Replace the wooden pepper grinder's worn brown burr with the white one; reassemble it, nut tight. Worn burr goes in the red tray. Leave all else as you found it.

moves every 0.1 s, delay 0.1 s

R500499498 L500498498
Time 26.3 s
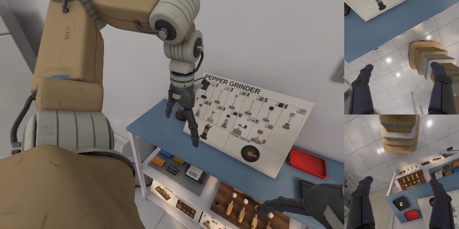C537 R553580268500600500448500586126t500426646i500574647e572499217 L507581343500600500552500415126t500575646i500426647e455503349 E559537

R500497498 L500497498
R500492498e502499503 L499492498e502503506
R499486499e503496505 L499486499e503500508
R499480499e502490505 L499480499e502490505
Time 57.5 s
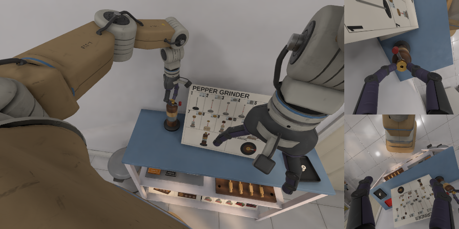C549 R540577285500600500425500566126t500426646i500574647e575501245 L501630385500600500471500404019t500518645i500483646e467542348 E541549

L500498497500449499500
L500498497500468500500
L500498497500487500500
hold
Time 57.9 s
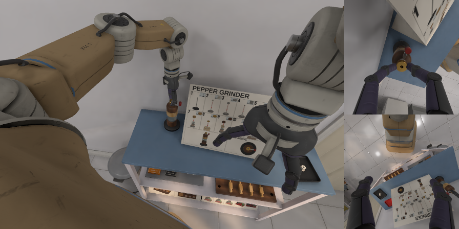C549 R540577285500600500425500566126t500426646i500574647e575501245 L501631385500600500528500404019t500518645i500483646e467543348 E541549

hold
L500498497501502500500t500489496i500516494
L500498497501505500500t500496499i500506499
L500498497500513500500t500501500i500499500
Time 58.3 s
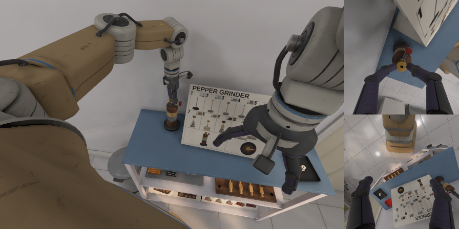C549 R540577285500600500425500566126t500426646i500574647e575501245 L501631385500600500528500404019t500518645i500482646e466543348 E541549

L500497497500523500500t500503500i500497500
L500495498500538500500t500504500i500497499
L499493498500552500500
L499494497500558500500i500498500
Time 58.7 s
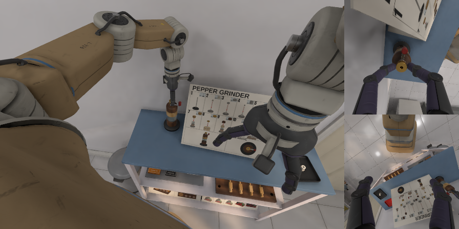C549 R540577285500600500425500566126t500426646i500574647e575501245 L501630385500600500485500401026t500522646i500479646e466541348 E541549

L498496497500559500500t500501500i500498500e504490500
L499498498501559500500t500501500e503490499
L499498498501559500500
L499498497500560500500t500501500
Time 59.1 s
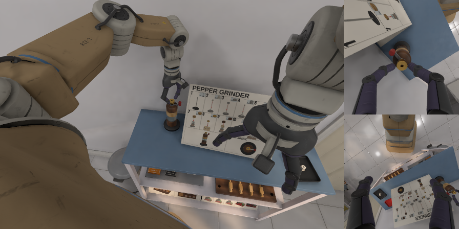C549 R540577285500600500425500566126t500426646i500574647e575501245 L501629385500600500416501446029t500523646i500478646e466536349 E541549

L499498497500560501500e507499500
L500498498501559500500
L500498498500559500500e505502499
L499498498500560500500
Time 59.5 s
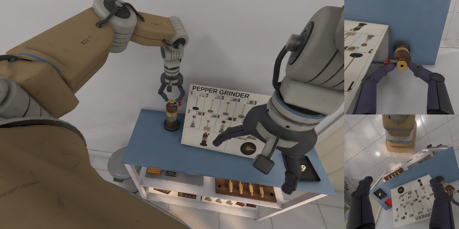C549 R540577285500600500425500566126t500426646i500574647e574501245 L501629385500600500405500531030t500524646i500477646e467535348 E541549

L499498497500559500500e503504499
L500498497501560500500
L500499497501560500500e503504500
L500498497500559500500
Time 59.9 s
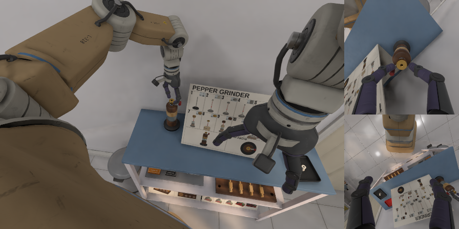C549 R540576285500600500425500566126t500426646i500574647e575501245 L501629385500600500462500593030t500524646i500477646e466535349 E541549

L499498498500559501500e506504499
L500498498501560500500
L499499498500560500500e504504499
L499500498500559500500
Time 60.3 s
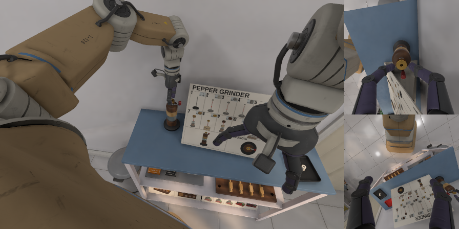C549 R540576285500600500425500566126t500426646i500574647e574500245 L501628385500600500545500589030t500524646i500477646e466534348 E541549

L500503497500556500500e506506498
L500502497501536500500
L499500498501514500500
hold
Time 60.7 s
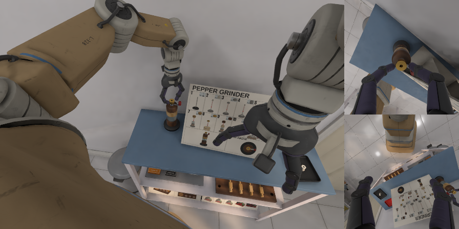C549 R540576285500600500425500566126t500426646i500574647e574501245 L501630385500600500589500546030t500524646i500477646e467536348 E541549

hold
hold
hold
L500498497
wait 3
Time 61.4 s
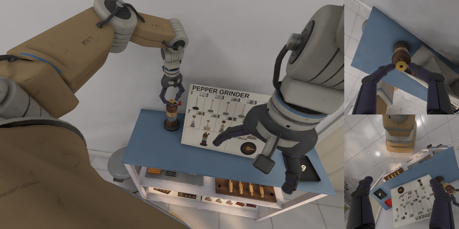C549 R540576285500600500425500566126t500426646i500574647e574501245 L501630385500600500590500544030t500524646i500477646e467536348 E541549

L500498498500498500500t500496500i500504500
L500498498500496500500
L500499497500495500500t500496500
L500499498500495500500t500496500i500499500
L500498498500494500500t500496500
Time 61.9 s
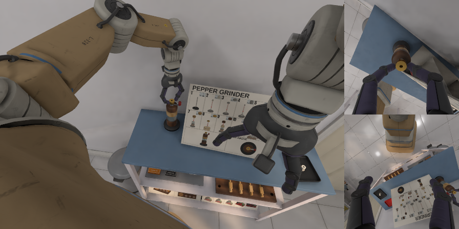C549 R540576285500600500425500566126t500426646i500574647e575501245 L501630385500600500588500548024t500520646i500479646e467536348 E541549

L500498498500490500500t500498500i500505499
L499498497500472500500t500494497i500513496
L499498497500452500500t500495498i500512497
L499498498500442500500t500494498
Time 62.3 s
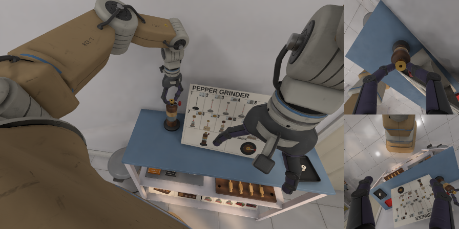C549 R540576285500600500425500566126t500426646i500574647e574501245 L501630385500600500569500573020t500518645i500481646e466538348 E541549

L499498498500441500500t500492497i500511496
L500498497500439500500t500491496i500513495
L499498497500439500500t500490496i500515495
L499498497500440500500t500488495i500517493e505503499
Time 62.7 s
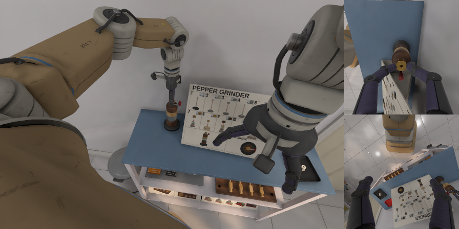C549 R540576285500600500425500566126t500426646i500574647e575501245 L501630385500600500499500600020t500518645i500482646e466541348 E541549

L500498496499440500500t500486495i500519493
L500498496499439500500e507500498
L500498496500440500500i500518493e505500500
L500498496500440500500t500486494e504500500
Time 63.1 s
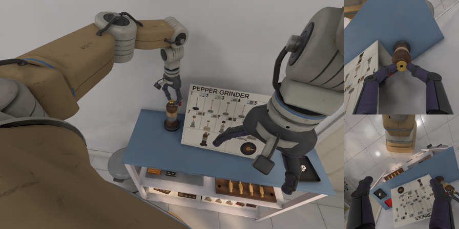C549 R540577285500600500425500566126t500426646i500574647e575501245 L501631385500600500423500564019t500518645i500483646e467542348 E541549

L500498496500440500500e504500499
L500498497500440500500e506502499
L501498496500439500500e506502499
L501498496500439500500e505501498
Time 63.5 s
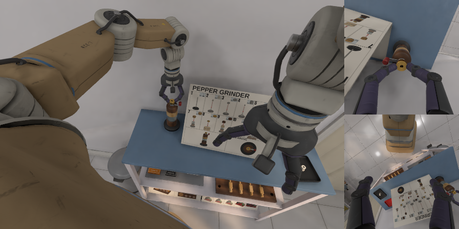C549 R540577285500600500425500566126t500426646i500574647e575501245 L501630386500600500404500471019t500518645i500483646e467542348 E541549

L501498496500440499500e503501500
L501499497500440499500e503502499
L500499497500440500500
L501498497500441500500
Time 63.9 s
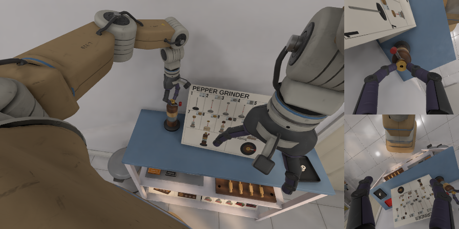C549 R540577285500600500425500566126t500426646i500574647e575501245 L501631385500600500452500412019t500518645i500483646e467542348 E541549

L501499497500445500500
L501499497500464500500
L501499497501486500500
hold
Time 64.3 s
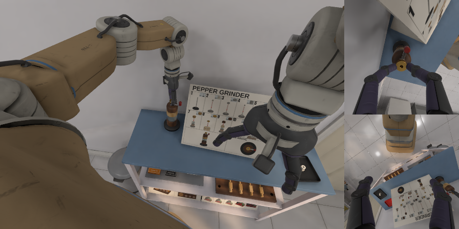C549 R540577285500600500425500566126t500426646i500574647e575501245 L501630385500600500524500403019t500518645i500483646e468545348 E541549

hold
L500498498500500500500
hold
hold
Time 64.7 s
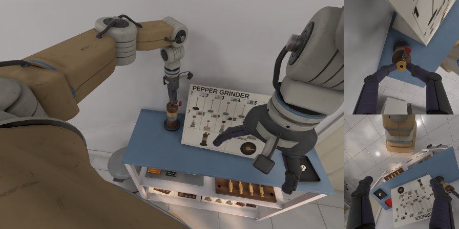C549 R540577285500600500425500566126t500426646i500574647e575501245 L501630385499600500526500403019t500518645i500483646e468545348 E541549

hold
L501498497500503499500t500488495i500516493
L501498497500506499500t500495498i500508497
L501499498500514499500t500501500i500499500
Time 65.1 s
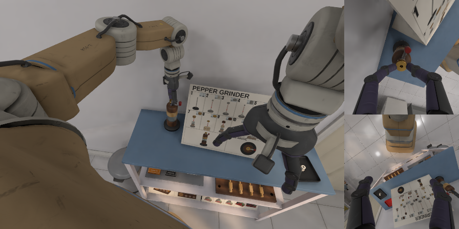C549 R540577285500600500425500566126t500426646i500574647e575501245 L501631385500600500523500403019t500518645i500482646e467545348 E541549

L502498498501523500500t500503500i500498500
L502495498501539500500t500503500i500497500e503491500
L500493497500552500500e502486501
L499493497500559500500e502488501
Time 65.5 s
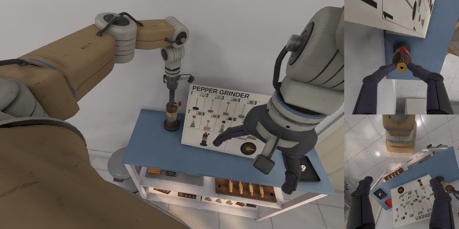C549 R540577285500600500425500566126t500426646i500574647e575501245 L502629385500600500471500404026t500522645i500479646e467541348 E541549

L498496497500558500500
L499498498500559500500t500501500i500499500
L499498498500559500500t500502501i500498501
L500498498500559500500
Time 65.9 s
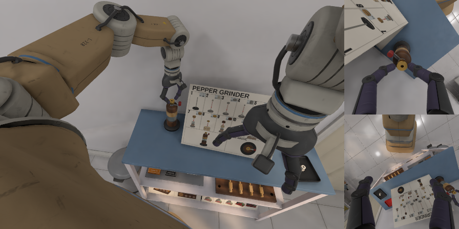C549 R540577285500600500425500566126t500426646i500574647e575501245 L501629385500600500409500459027t500522645i500478646e467538348 E541549

L500498497500558500500
L500498497500559500500t500501500
L499498497500558500500e504501499
L499498498500558500500
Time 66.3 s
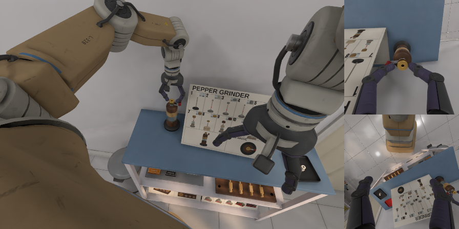C549 R540577285500600500425500566126t500426646i500574647e575501245 L502629385500600500410500543030t500524646i500477647e467535348 E541549

L499499498500558500500e504504499
L500498498501559500500
L499498497501559500500e501504500
L499497498500560500500
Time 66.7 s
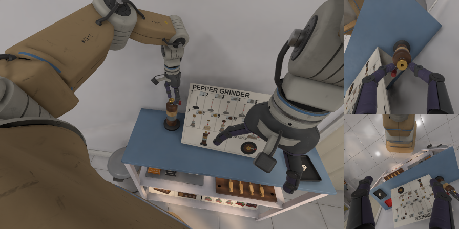C549 R540576285500600500425500566126t500426646i500574647e574500245 L502628385500600500474500597031t500524646i500477647e467535348 E541549

L499499498500558500500e505503500
L500498497500559500500
L499498497500559500500e503504498
L500501498501559500500
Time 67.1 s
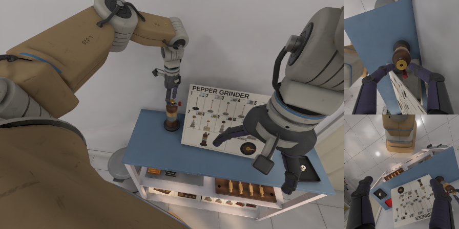C549 R540577285500600500425500566126t500426646i500574647e575501245 L501629385500600500556500583031t500524646i500477647e467535348 E541549

L499504498501555500500e503507499
L500502498500536500500e505507498
L499500497500513500500
hold
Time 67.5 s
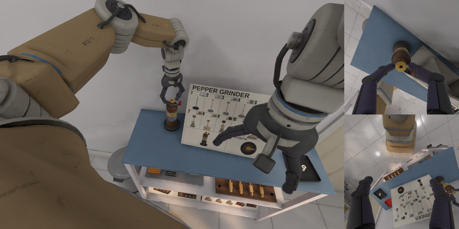C549 R540576285500600500425500566126t500426646i500574647e574500245 L501630385500600500590500544031t500524646i500477647e467536348 E541549

L500497498
L500498498500500500500
hold
hold
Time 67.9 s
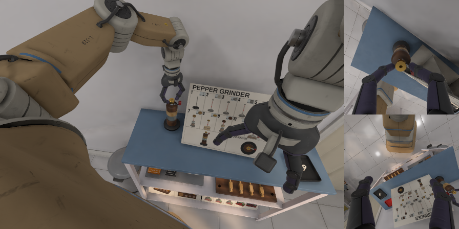C549 R540576285500600500425500566126t500426646i500574647e574500245 L501629385500600500590500544031t500524646i500477647e467535348 E541549

L499498497500498500500t500495500i500505500
L499498497500496500500
L499499498500495500500i500505500
L500499498500495500500t500495500i500501500
L500498498500494500500t500499500i500502499
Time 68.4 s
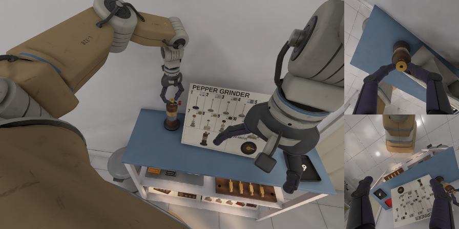C549 R540576285500600500425500566126t500426646i500574647e574500245 L501629385500600500587500549023t500520646i500480647e467536348 E541549

L500498498500490500500t500495498i500510497
L500498497500472500500t500490496i500519493
L500498497501452500500t500486494i500524490
L500498498501443500500
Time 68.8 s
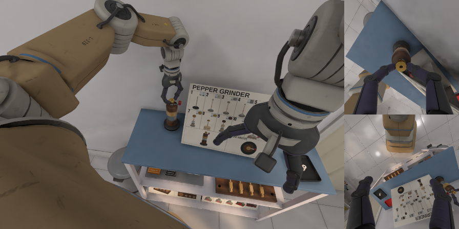C549 R540576285500600500425500566126t500426646i500574647e574500245 L501629385500600500569500572020t500518646i500482646e466538348 E541549

L500498498500440500500t500486494i500523490
L500498497500440500500
L500498497500441500500e505504500
L500498497500441500500i500522491
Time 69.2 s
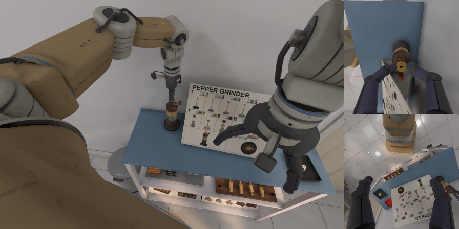C549 R540576285500600500425500566126t500426646i500574647e574500245 L501629385500600500490500599019t500518645i500482646e466541348 E541549

L500498497500440500500e505501499
L500498497500439500500
L500498497500441500500e505501499
L500498497500441500500
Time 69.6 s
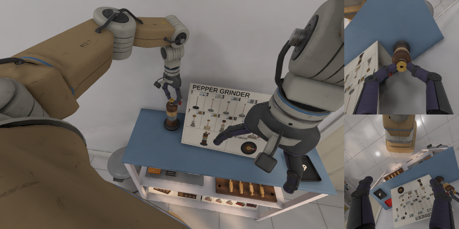C549 R540575285500600500425500566126t500426646i500574647e574500245 L501629385500600500417500555019t500518645i500483646e467541348 E541549

L500498497500441500500e505499499
L500498497500441500500
L500498497500440500500e504501498
L500498497500440499500
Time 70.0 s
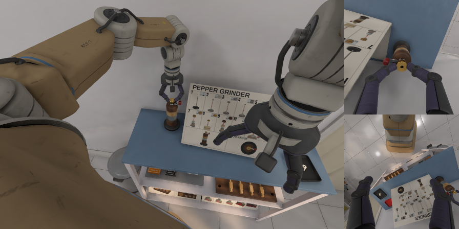C549 R540575285500600500425500566126t500426646i500574647e575500245 L501629385500600500404500473019t500518645i500483646e467541348 E541549

L500498497500440500500e503500498
L500498497500440500500
L501498497500439500500e505501498
L500498497500440500500
